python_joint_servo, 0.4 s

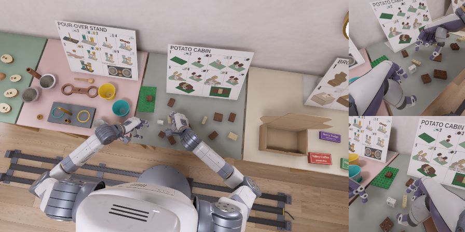R joints 15 31 -51 121 12 -62 71, 432 -8 899, -1 50 -86, 100 2 0, 40, tips 15 9 124, 15 84 125, 6 44 74, -10 40 66, -22 39 59. L joints -8 43 -23 128 43 -53 30, 369 118 889, -15 -45 -88, -95 30 0, 33, tips 15 -13 124, 15 -80 125, 6 -44 75, -10 -40 67, -21 -39 60. Torso joints 784. Base. Camera 198 -68 1904, 26 4 -96, 15 -99 0
right.servo_j([0.259, 0.537, -0.881, 2.120, 0.209, -1.082, 1.242])
right.gripper.move(0.040)
right.move_thumb(0.015, 0.009, 0.124)
right.move_index(0.015, 0.084, 0.125)
right.move_middle(0.006, 0.044, 0.074)
right.move_ring(-0.010, 0.040, 0.066)
right.move_little(-0.022, 0.039, 0.059)
left.servo_j([-0.141, 0.743, -0.409, 2.226, 0.742, -0.926, 0.527])
left.gripper.move(0.033)
left.move_thumb(0.015, -0.013, 0.124)
left.move_index(0.015, -0.080, 0.125)
left.move_middle(0.006, -0.044, 0.075)
left.move_ring(-0.010, -0.040, 0.067)
left.move_little(-0.021, -0.039, 0.060)
torso.move(0.784)
base.move(0.000, 0.000, 0.000)

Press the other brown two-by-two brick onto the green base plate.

right.servo_j([0.101, 0.749, -0.818, 2.362, 0.185, -1.083, 1.310])
right.move_index(0.016, 0.085, 0.125)
right.move_little(-0.021, 0.040, 0.059)
left.servo_j([-0.037, 0.549, -0.588, 2.128, 0.593, -0.980, 0.491])
left.gripper.move(0.034)
left.move_index(0.016, -0.081, 0.125)
